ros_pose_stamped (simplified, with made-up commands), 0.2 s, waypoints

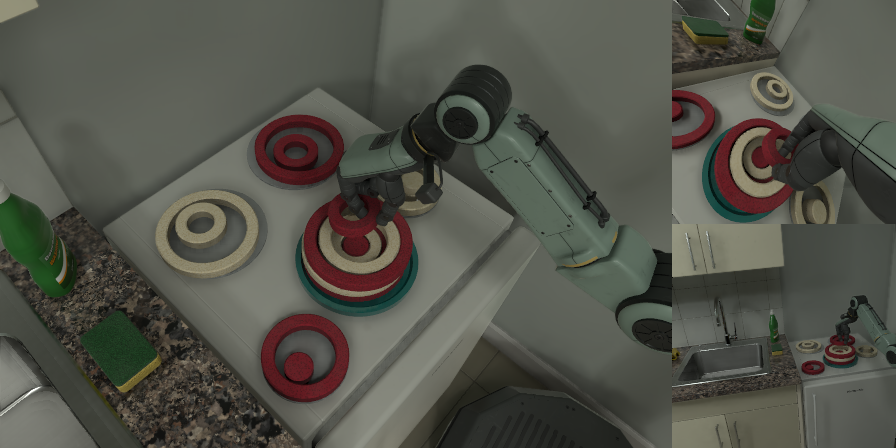R 577 54 978, -12 -2 -99, 98 14 -12, 4, tips 20 39 149, 21 71 150, 8 54 80, -13 50 71. Base. Camera 358 485 1614, 32 -49 -81, -81 -59 3
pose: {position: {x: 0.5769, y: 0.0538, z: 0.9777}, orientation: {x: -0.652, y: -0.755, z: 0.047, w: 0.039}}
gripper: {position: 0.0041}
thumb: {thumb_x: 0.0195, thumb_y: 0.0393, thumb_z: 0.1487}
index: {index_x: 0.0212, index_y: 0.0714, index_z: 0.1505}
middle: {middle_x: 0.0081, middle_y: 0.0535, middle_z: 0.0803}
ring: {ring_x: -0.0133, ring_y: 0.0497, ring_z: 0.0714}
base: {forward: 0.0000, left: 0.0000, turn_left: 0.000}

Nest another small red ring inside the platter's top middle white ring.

pose: {position: {x: 0.5596, y: 0.0637, z: 0.9723}, orientation: {x: -0.652, y: -0.756, z: 0.053, w: 0.043}}
gripper: {position: 0.0000}
thumb: {thumb_x: 0.0206, thumb_y: 0.0453, thumb_z: 0.1473}
index: {index_x: 0.0222, index_y: 0.0646, index_z: 0.1486}
middle: {middle_x: 0.0081, middle_y: 0.0535, middle_z: 0.0801}
ring: {ring_x: -0.0133, ring_y: 0.0487, ring_z: 0.0726}
